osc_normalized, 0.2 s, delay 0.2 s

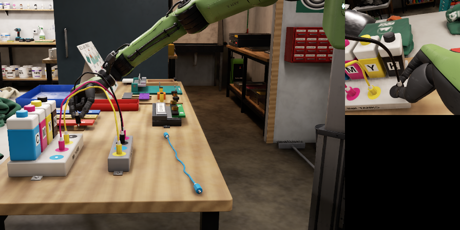R 298 -736 104, 54 34 -77, 48 -87 -5, 3, tips 15 34 124, 16 59 125, 7 45 63, -10 43 56. Base. Camera 950 235 388, -72 -65 -24, -67 75 1

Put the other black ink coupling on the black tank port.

[0.061, 0.006, 0.008, -0.003, -0.128, -0.007, 1.00, 0.000, 0.000, 0.000, 0.000, 0.000, 0.000, 0.000, 0.000, 0.000, 0.000, 0.000, 0.000, 0.000, 0.000, 0.000]
